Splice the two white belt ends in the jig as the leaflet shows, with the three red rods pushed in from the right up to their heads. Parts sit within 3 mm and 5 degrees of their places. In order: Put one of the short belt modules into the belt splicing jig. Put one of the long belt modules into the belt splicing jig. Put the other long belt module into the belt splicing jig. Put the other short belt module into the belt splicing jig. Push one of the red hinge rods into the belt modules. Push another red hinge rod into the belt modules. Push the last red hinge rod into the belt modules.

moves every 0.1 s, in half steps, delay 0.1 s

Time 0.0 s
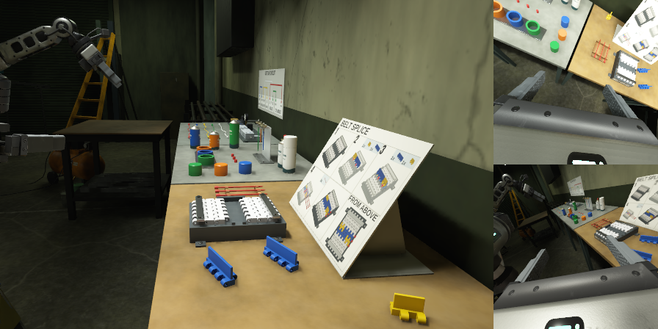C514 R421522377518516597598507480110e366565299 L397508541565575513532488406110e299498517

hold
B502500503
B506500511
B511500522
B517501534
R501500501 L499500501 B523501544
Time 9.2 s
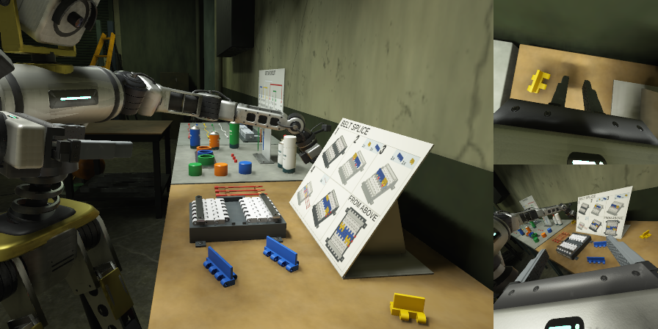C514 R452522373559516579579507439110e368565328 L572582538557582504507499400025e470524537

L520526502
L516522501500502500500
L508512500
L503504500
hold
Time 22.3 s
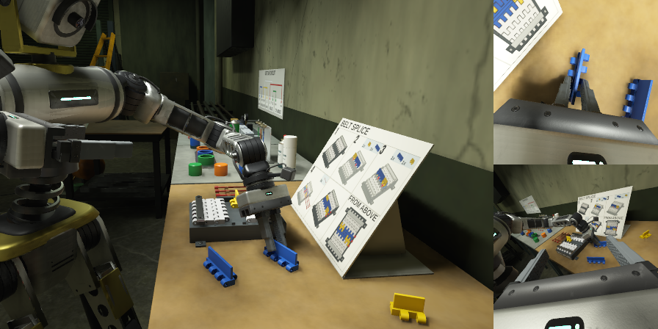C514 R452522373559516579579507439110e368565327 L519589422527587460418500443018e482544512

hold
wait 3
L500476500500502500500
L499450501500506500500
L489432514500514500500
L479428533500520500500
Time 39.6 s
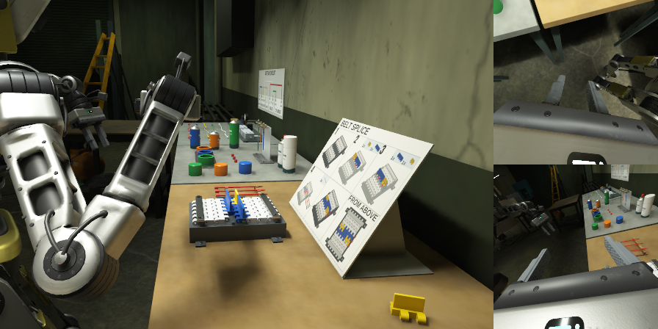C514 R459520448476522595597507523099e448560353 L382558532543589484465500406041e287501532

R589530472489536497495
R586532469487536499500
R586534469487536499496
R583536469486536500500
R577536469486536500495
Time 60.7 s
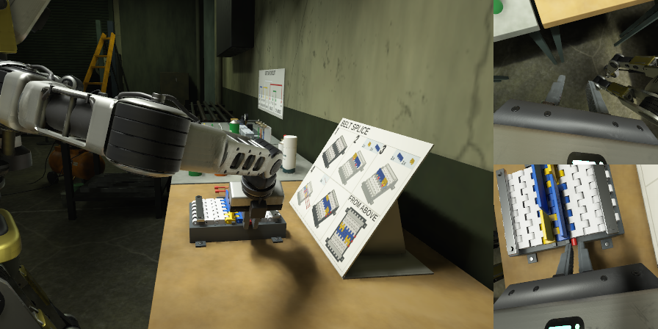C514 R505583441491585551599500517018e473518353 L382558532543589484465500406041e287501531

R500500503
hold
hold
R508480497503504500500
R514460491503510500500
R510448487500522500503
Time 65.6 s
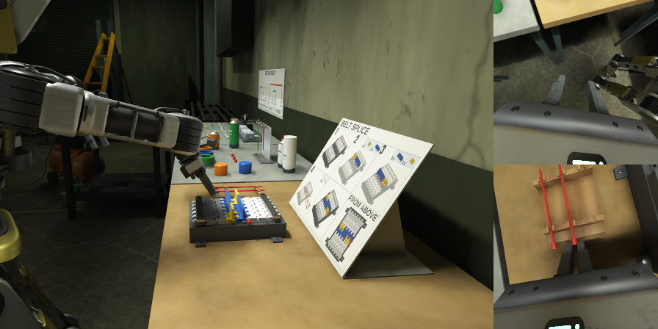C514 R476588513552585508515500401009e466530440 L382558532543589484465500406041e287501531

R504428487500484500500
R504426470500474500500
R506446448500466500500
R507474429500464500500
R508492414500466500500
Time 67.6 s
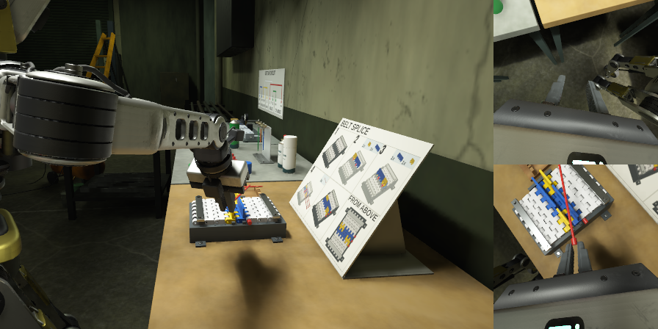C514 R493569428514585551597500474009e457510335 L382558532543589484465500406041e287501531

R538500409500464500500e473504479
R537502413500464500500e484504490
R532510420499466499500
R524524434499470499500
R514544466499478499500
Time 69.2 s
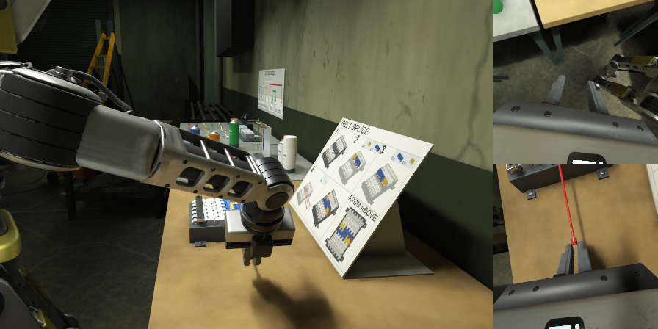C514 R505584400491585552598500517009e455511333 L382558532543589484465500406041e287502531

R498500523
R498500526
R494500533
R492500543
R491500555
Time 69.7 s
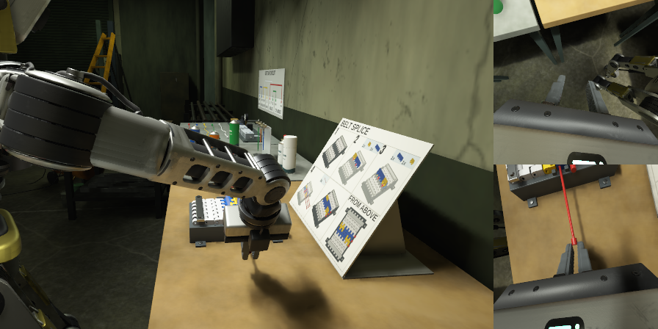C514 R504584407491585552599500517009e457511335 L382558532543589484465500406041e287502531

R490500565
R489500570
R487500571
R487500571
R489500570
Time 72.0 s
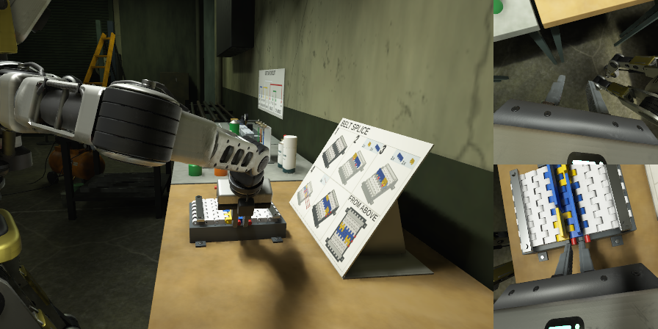C514 R499580439492585552599500515013e471514350 L382558532543589484465500406041e287501531

R510444501500530500500
R508456527500536500500
R504468554500536500500
R503474575500536500500
R499476585501538501503
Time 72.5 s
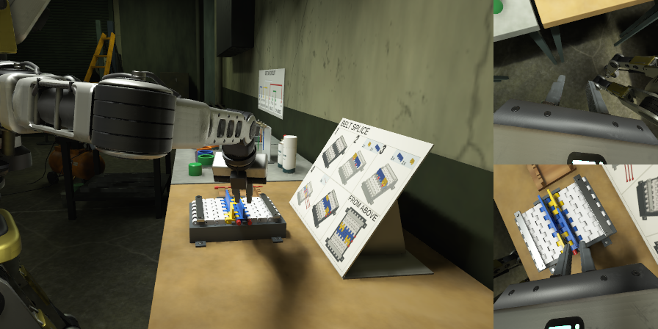C514 R501568446508585552599499486016e471512349 L382558532543589484465500406041e287501531

R495478589501538501500
R492480589500536500505e543488586
R488486591500536500500e539486595
R483492589501538501500e533492601
R479500582501538501500e523496606
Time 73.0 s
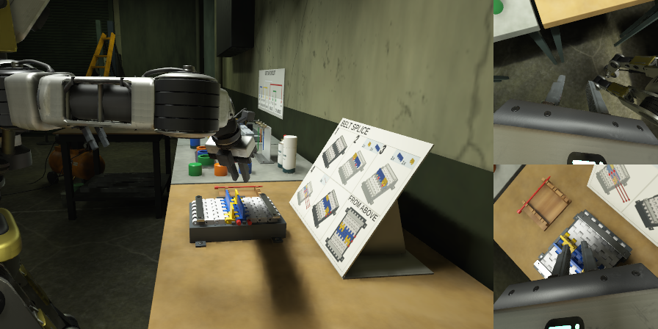C514 R498563471525585546588500453021e482509371 L382558532543589484465500406041e287501532

R475504578500538500503
R472508575500538500500
R469512576500536500500
R465520574500536500500
R462522574501536501503
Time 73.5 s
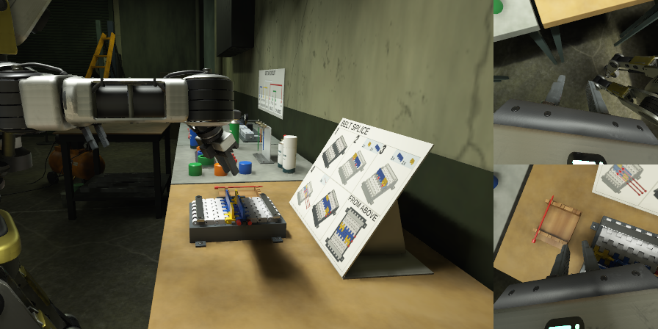C514 R491566492539585535567499426024e485510400 L382558532543589484465500406041e287502531

R459524574501536501500
R457526573500536500500
R459528569500536500500
R459528563501536499500
R457532559501534499500
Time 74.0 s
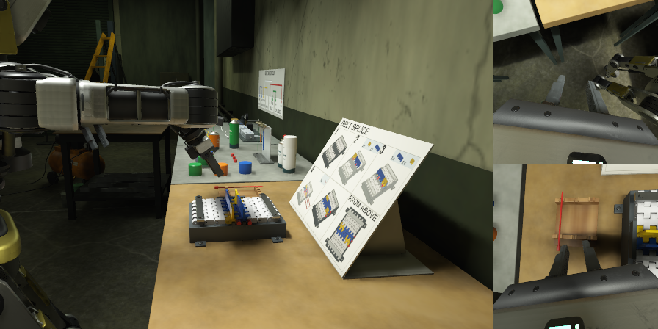C514 R480573512549585519537500407027e476515430 L382558532543589484465500406041e287502531

R457536553500530500503
R465532536500522500500
R475526520500516500500
R489514509
hold
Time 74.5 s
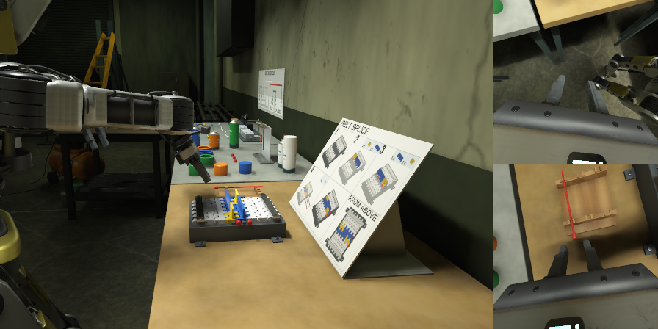C514 R470581522552585508515500401030e461521449 L382558532543589484465500406041e287502531

R501500501501500499500
hold
hold
hold
R510516501500500500494
R520530502500500500490
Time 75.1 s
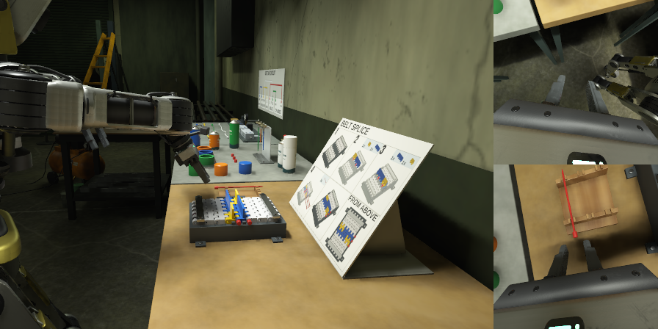C514 R470581522553585508515500401030e460522449 L382558532543589484465500406041e287502531

R523534502
R518530504
R511518503
hold
hold
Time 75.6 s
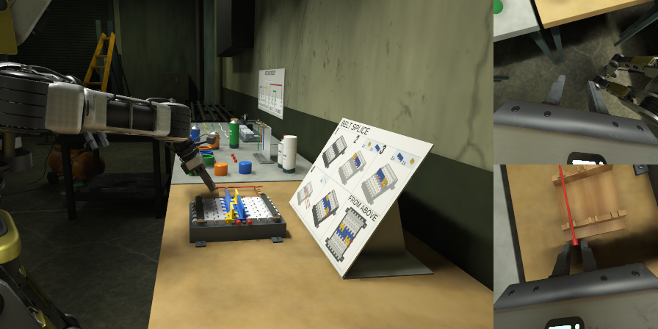C514 R475588523552585508515500401020e459526449 L382558532543589484465500406041e287502531

R500500500500500500480
hold
hold
hold
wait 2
R500472500500496500500
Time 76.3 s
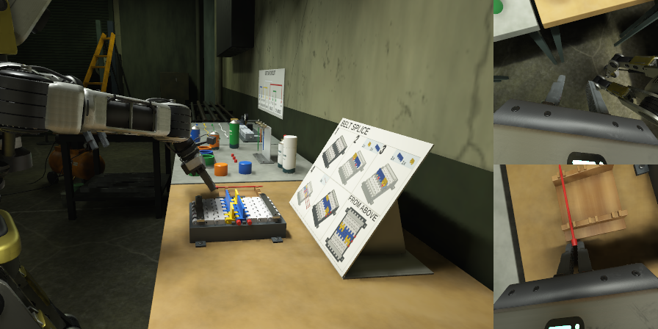C514 R475588523553585508515500401009e459526449 L382558532543589484465500406041e287502531

R499444496500492500500
R502442469500482500500e549460461
R505458438499474501500e569464431
R508472414499468501500e577470405
R507482401500466500500
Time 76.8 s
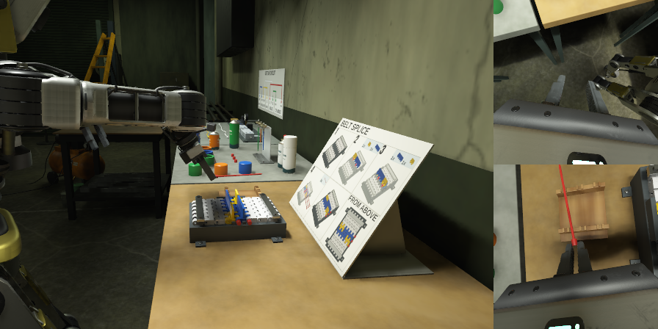C514 R476577514551585516531500405009e469518441 L382558532543589484465500406041e287501531

R504488395500466500500
R504490392499468501500
R507488392499468501500
R509488392499466501500
R511490394500466500500e512480361
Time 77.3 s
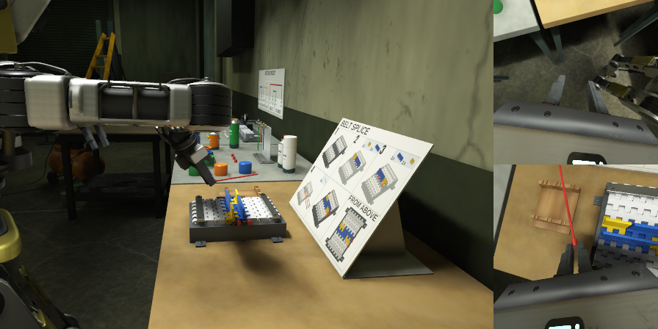C514 R478572483541585533562500421009e485513401 L382558532543589484465500406041e287501531

R512490395500468500500
R518488398500468500500
R528488399500466500500
R535488400499466499500
R539488402499468499500
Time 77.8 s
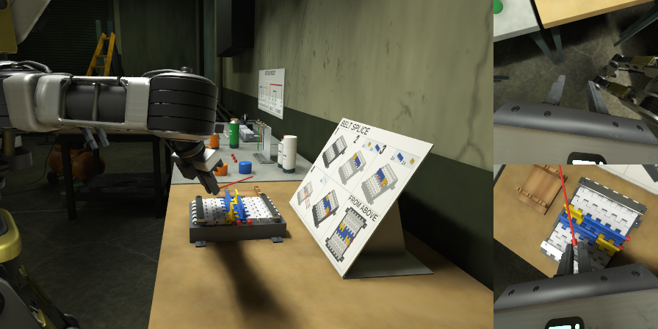C514 R483569457531585544581500442009e481510368 L382558532543589484465500406041e287501531

R531490399500468500500
R522488396500468500500
R518488395499468499500
R518490395499466499500
R525490396497466500500e423516448
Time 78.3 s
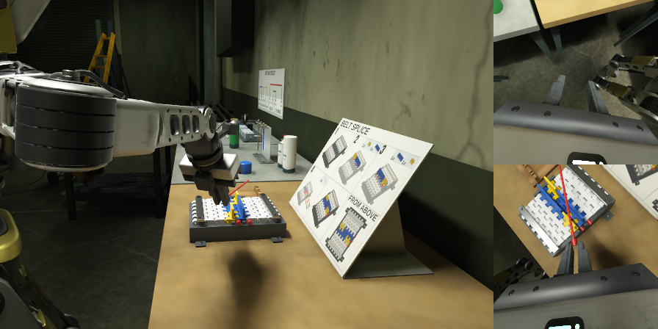C514 R490566429517584551595500468009e458512336 L382558532543589484465500406041e287501531

R531490399497466500500e443520467
R532492403500464500500
R531500407500462500500
R524524423499464499500
R516552446499466499500
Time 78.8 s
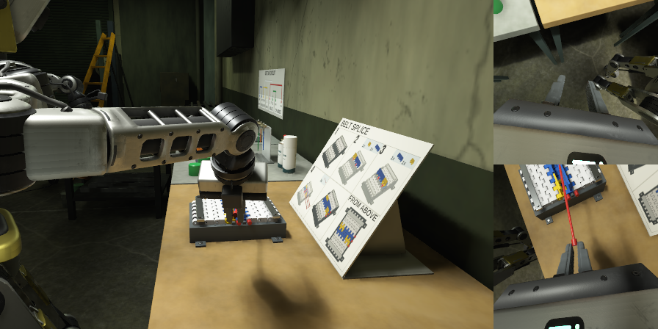C514 R498565403499584554600500501009e443515327 L382558532543589484465500406041e287501532

R507570476500474500500
R500572497500484500500
R499560507
R497544509
R497524506499500499500
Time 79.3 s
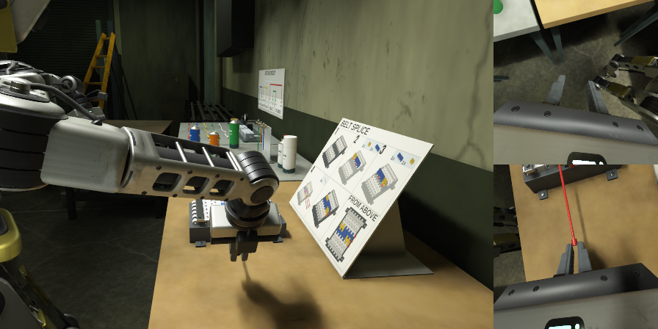C514 R499582399490584553599500517009e448514329 L382558532543589484465500406041e287501532

hold
hold
hold
R500498508
R499498518
R496500524
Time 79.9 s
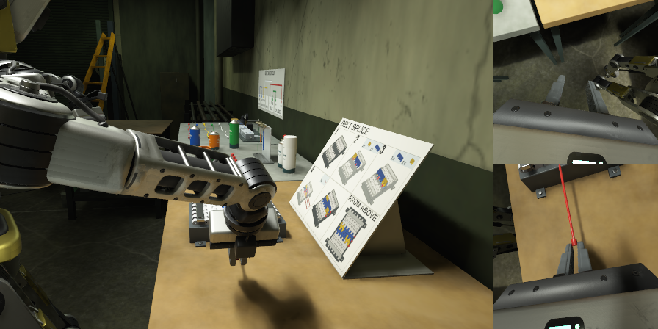C514 R499583401491585552599500517009e449514330 L382558532543589484465500406041e287501532

R496500524
R495500531
R494500541
R491500555
R490500565
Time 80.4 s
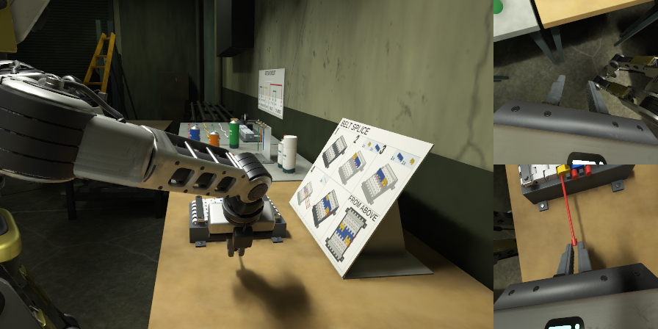C514 R497584410491585552599500517009e453513332 L382558532543589484465500406041e287501532

R489500570
R489500570
R487498571
R487498568
R490500560
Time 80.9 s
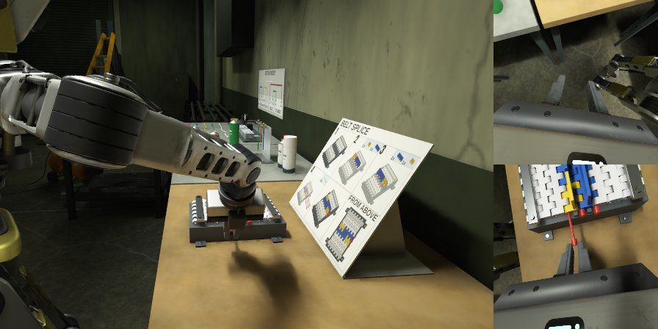C514 R494584429491585552599500517009e463512341 L382558532543589484465500406041e287501532

R492500545
R495500531
R496500521
R497500511
hold
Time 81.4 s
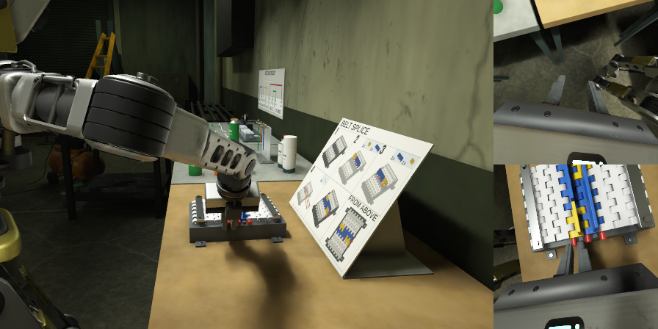C514 R492584439491585552599500517009e470512348 L382558532543589484465500406041e287501532

hold
hold
R500500503501500501510
R500500503501500501504
R504498501501500499500
R506500503
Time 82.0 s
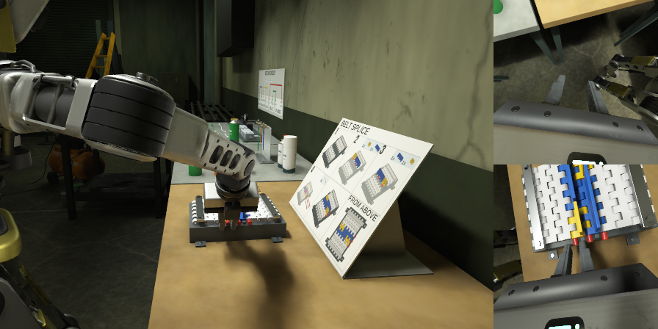C514 R492584439490585552599501517013e470512348 L382558532543589484465500406041e287501532

hold
hold
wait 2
R501480499500500500505
R498458493500500500524
R490442476
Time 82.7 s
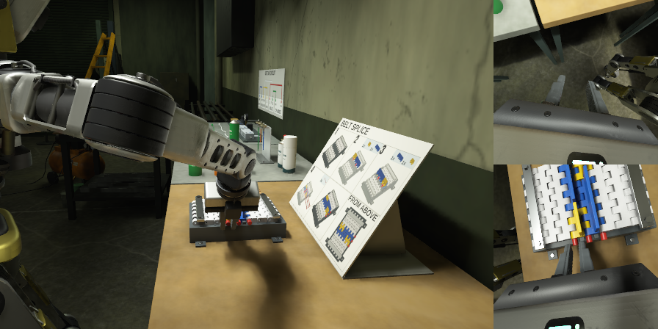C514 R492582439490585552598501517017e469512348 L382558532543589484465500406041e287501532

R482434464500500500516
R479434461
R481440465500500500507
R485454475e470510477
R491470483e480510486
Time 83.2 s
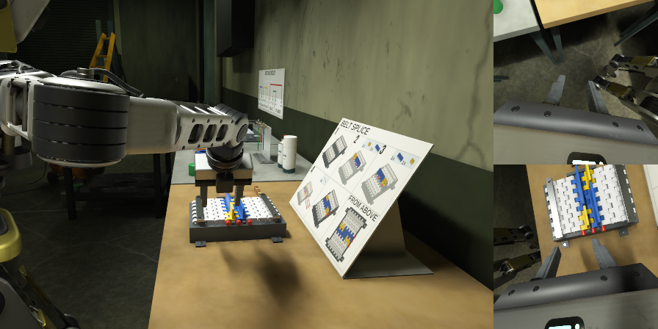C514 R488565430491585552599500517060e460511337 L382558532543589484465500406041e287501532

R497486492e490506496
R499496499
hold
hold
hold
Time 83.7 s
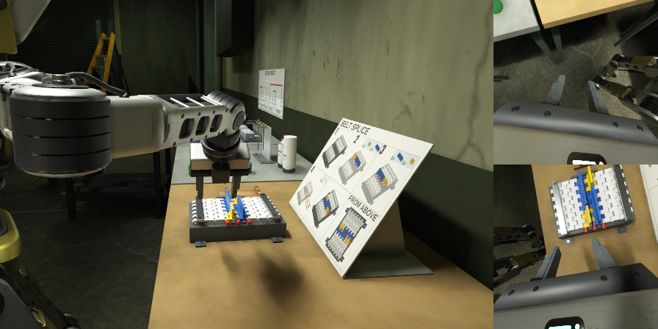C514 R486561428491585552599500517060e457513336 L382558532543589484465500406041e287502531

hold
hold
hold
hold
hold
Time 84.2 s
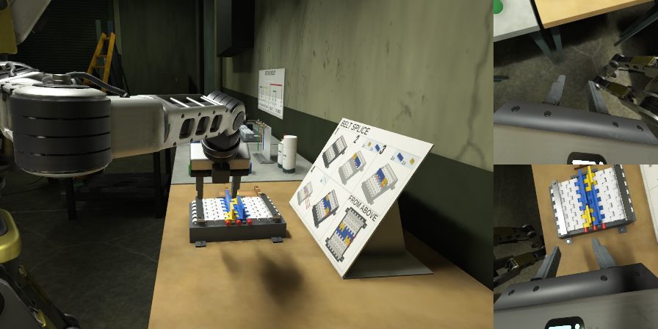C514 R486561428491585552599500517060e457513336 L382558532543589484465500406041e287502531

hold
hold
hold
hold
hold
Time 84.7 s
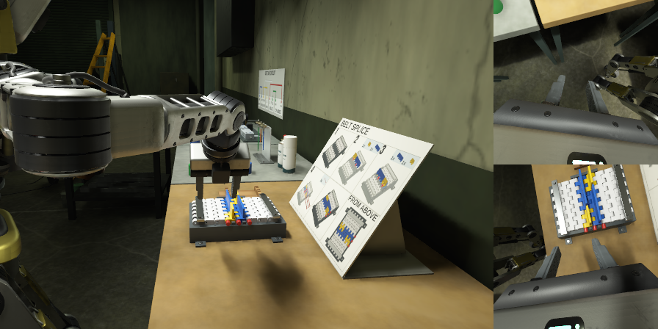C514 R486561428491585552599500517060e457513336 L382558532543589484465500406041e287502531

done
